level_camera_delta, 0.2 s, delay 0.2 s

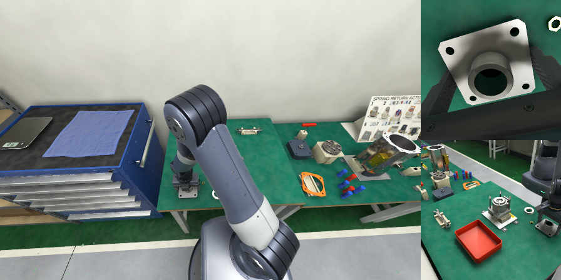R -109 739 307, 0 100 1, 100 0 5, 90. Base. Head -3 50. Camera 753, 0 77 64, 100 0 0

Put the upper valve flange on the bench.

R500500500500500500514 B500500500 E500500
